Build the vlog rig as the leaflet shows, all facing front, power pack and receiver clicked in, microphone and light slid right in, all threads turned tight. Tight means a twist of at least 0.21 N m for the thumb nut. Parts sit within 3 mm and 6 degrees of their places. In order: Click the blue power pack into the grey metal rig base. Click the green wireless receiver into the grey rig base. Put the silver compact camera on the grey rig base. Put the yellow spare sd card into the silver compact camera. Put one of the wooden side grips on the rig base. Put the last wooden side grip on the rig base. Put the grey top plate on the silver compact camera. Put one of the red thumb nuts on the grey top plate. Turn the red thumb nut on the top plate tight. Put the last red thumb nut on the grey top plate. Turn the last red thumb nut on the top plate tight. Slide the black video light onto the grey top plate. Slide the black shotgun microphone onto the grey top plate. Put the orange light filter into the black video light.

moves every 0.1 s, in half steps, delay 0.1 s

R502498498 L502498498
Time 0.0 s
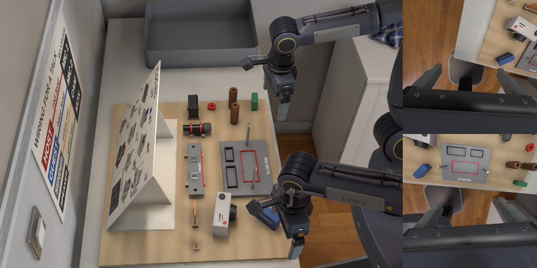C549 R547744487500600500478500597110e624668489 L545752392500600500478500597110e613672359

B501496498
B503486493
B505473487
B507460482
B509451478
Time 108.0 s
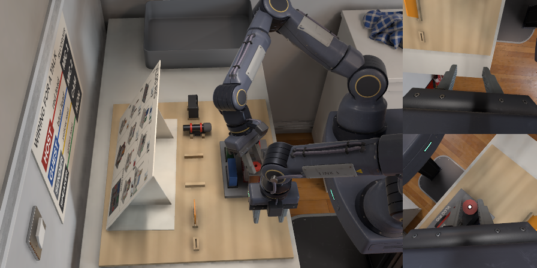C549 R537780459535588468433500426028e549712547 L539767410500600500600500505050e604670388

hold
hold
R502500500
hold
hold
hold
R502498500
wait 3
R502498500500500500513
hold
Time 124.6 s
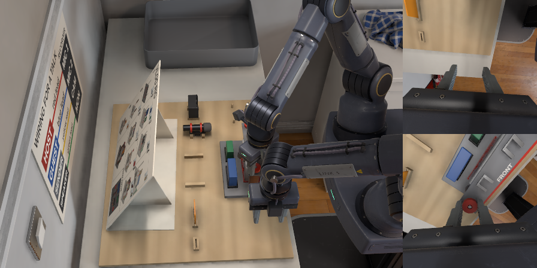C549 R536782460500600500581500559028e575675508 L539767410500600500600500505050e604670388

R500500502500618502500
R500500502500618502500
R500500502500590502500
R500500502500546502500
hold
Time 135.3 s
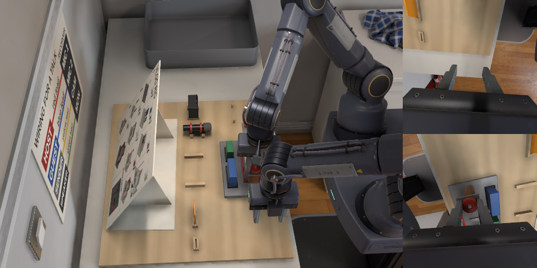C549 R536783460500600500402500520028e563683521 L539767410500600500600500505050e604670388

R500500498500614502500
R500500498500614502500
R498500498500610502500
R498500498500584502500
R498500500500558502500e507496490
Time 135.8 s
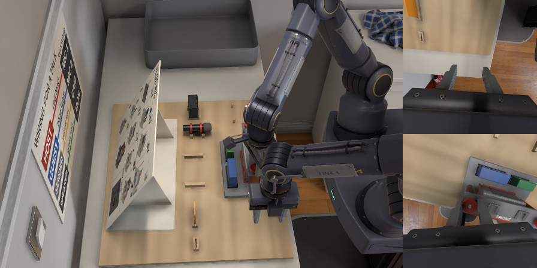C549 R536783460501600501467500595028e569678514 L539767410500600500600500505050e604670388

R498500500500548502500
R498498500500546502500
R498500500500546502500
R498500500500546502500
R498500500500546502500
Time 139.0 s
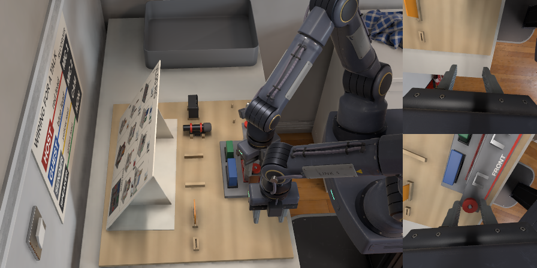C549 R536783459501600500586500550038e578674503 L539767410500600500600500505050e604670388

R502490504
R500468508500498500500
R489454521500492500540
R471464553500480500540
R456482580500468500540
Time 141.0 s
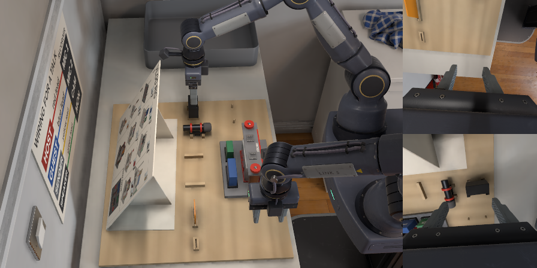C549 R491780535501600499498501600087e563688540 L539767410500600500600500505050e604670388

R495528512
R502514500
R502502500
hold
hold
R504520500
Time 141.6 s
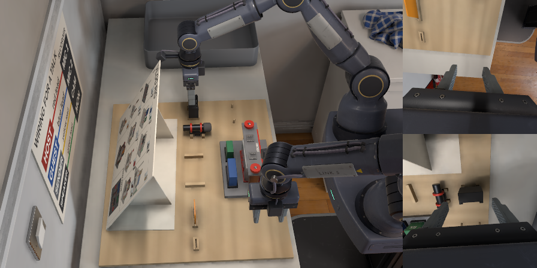C549 R490785538501600500494501600087e560692542 L539767410500600500600500505050e604670388

R506544502502500502500
R508556504
R506554502
R502544500
R502532498500502502460
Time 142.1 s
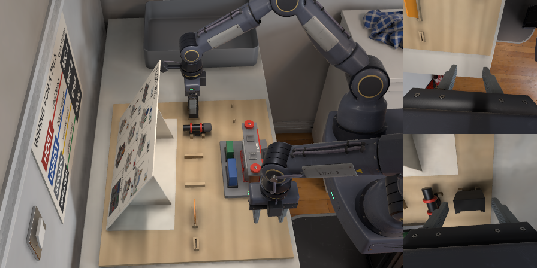C549 R490797538500600500494500600087e557696543 L539767410500600500600500505050e604670388

R502518500500502502460
R502506500500500500460
hold
R502498500500500500460
R502498500500500500460
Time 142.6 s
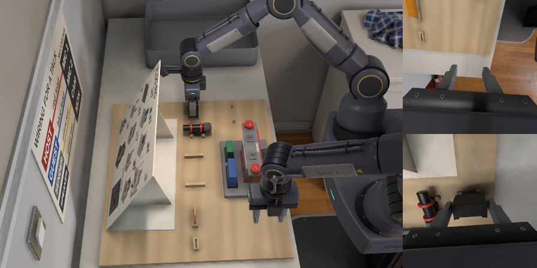C549 R490801538500600500495500600063e556698543 L539767410500600500600500505050e604670388

R502498500500500500490
R502498500500500500490
R502498500500500500490
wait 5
R502482498
R504464496
R513446489e524474503
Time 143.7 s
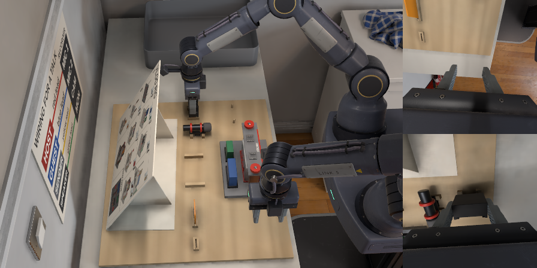C549 R490798538500600500495500600061e556697543 L539767410500600500600500505050e604670388

R525436477
R542436462
R557440445
R563446437
R565452437
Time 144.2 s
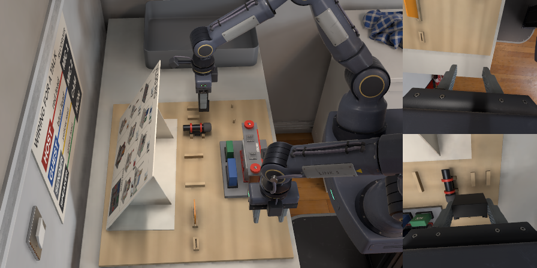C549 R501782528499600500495500600061e566686541 L539767410500600500600500505050e604670388

R567456437
R567456435
R567454435
R567454435
R567456435
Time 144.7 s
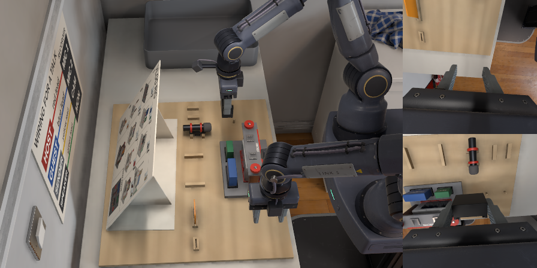C549 R518770511499600500495500600061e581675537 L539767410500600500600500505050e604670388

R569458436
R570466434
R567478435
R559508445
R544536460
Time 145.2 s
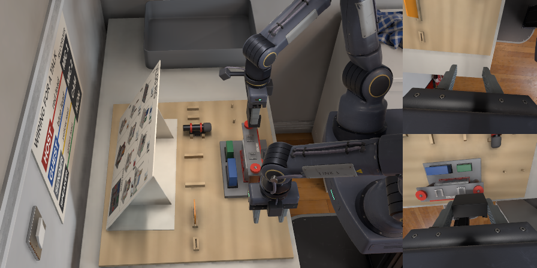C549 R536762493500600500495500600061e592669536 L539767410500600500600500505050e604670388

R523544477
R508536492
R502518500
R502506502
hold
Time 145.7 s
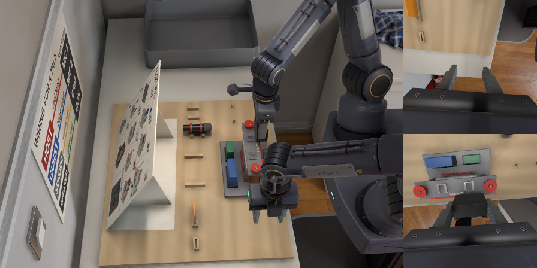C549 R540771489500600500495500600061e589670533 L539767410500600500600500505050e604670388

hold
hold
R500502500
R500508500500500502500
R498510500
R496506500
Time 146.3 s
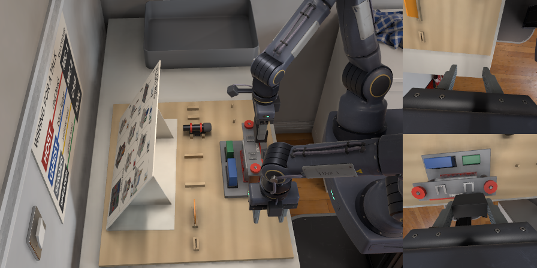C549 R540773489499600500495500600061e589670532 L539767410500600500600500505050e604670388

R492502500
R490500499
R490500501
R490498501
R490498499
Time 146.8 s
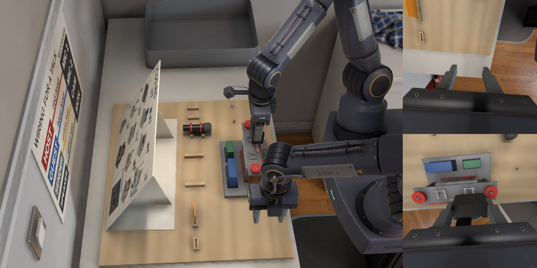C549 R537774489499600500495500600061e586671532 L539767410500600500600500505050e604670388

R492498500
R492498500
R490498499
R490498499
R494498500
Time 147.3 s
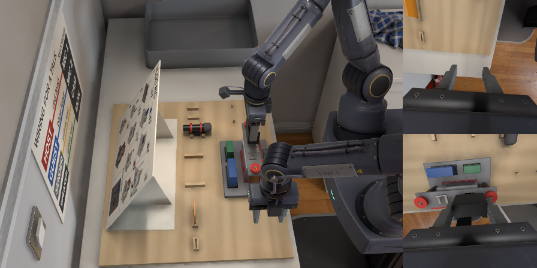C549 R534774489499600500495500600061e585671531 L539767410500600500600500505050e604670388

hold
hold
hold
R502498500500500502510
hold
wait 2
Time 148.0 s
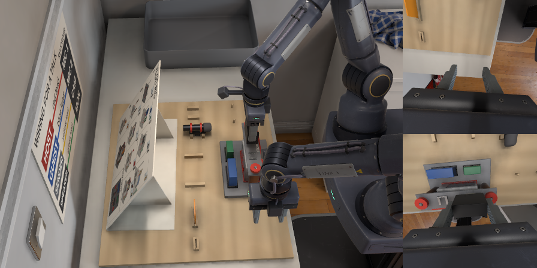C549 R534774489499600500495500600062e584671531 L539767410500600500600500505050e604670388

R504496500
R504474502
R498454504500500500474
R471458521
R442478541
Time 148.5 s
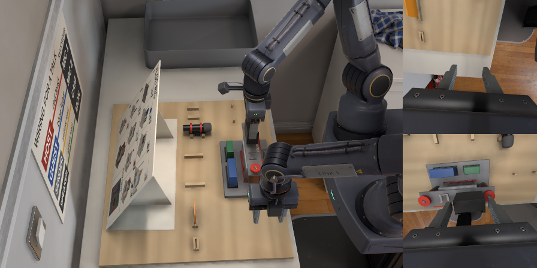C549 R533768489499600500495500600071e587671532 L539767410500600500600500505050e604670388

R425502554
R419522556
R419530554500500500500
R421532554
R421534556
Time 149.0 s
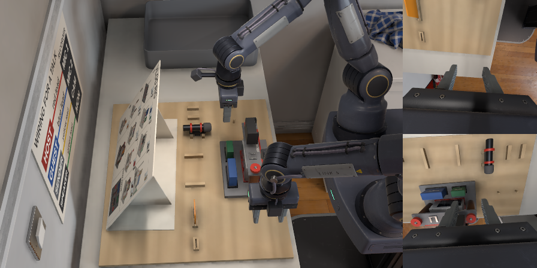C549 R514770502500600500495500600045e577676533 L539767410500600500600500505050e604670388

R425538552
R436550545
R450558535
R473552519
R492536506
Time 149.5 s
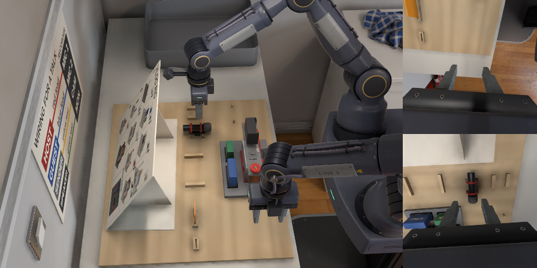C549 R495782515500600500495500600045e562687534 L539767410500600500600500505050e604670388

R500520500
hold
hold
hold
R502522500
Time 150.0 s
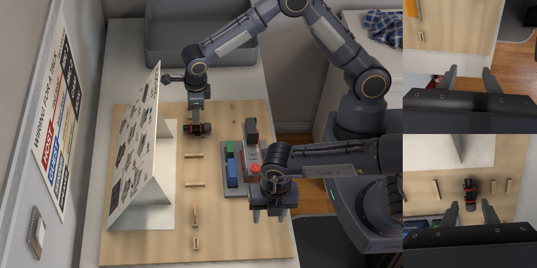C549 R493788516500600500495500600045e559690534 L539767410500600500600500505050e604670388

R502546500
R504558500
R504556500
R502546500e480526505
R502534500500500500460
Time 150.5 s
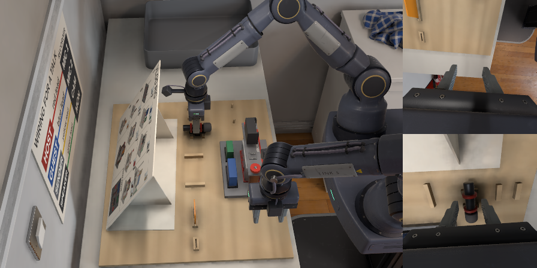C549 R494801516500600500495500600045e555694533 L539767410500600500600500505050e604670388

R502518500500500500460
R502506500500500500460
R502500500500500500460
R502498500500500500472
hold
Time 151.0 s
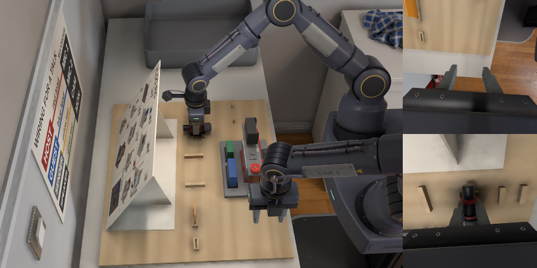C549 R494805516500600500495500600020e553697534 L539767410500600500600500505050e604670388

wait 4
R502482500
R502462500
R504436498
R508416494
R515402489
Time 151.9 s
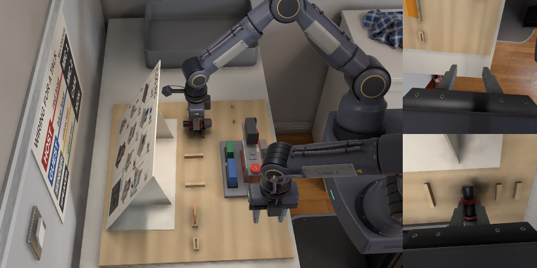C549 R494797516500600500495500600020e556694534 L539767410500600500600500505050e604670388

R521398481
R532404472
R540408466
R550418457
R561426447
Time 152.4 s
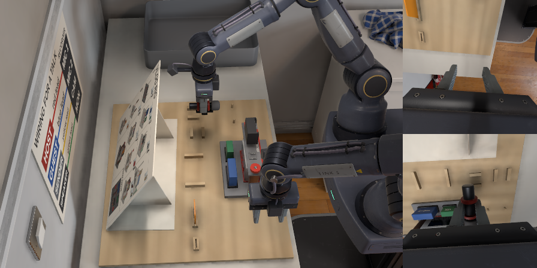C549 R500771510500600500495500600020e569681534 L539767410500600500600500505050e604670388

R567442443
R569452438
R576460432
R578470430
R578484432
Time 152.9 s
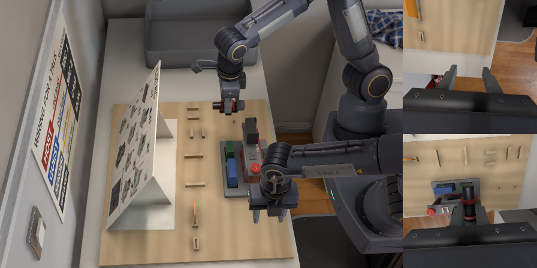C549 R519755493500600500495500600020e583672531 L539767410500600500600500505050e604670388

R578500432
R571528438498500500500
R561554445
R542572464
R525580479
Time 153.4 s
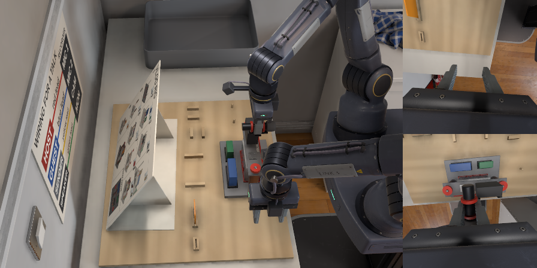C549 R538760475500600500495500600020e587669527 L539767410500600500600500505050e604670388

R510566493
R506544498
R502520502
hold
R502500502
